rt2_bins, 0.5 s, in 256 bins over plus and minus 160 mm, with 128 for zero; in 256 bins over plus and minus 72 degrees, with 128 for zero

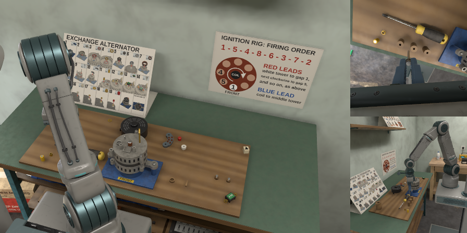R 376 257 162, 0 0 -100, 38 -92 0, 9. Base. Camera -416 -314 1087, 73 17 -67, 26 -96 4

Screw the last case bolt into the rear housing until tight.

0 127 84 150 128 128 214 255 128 128 128
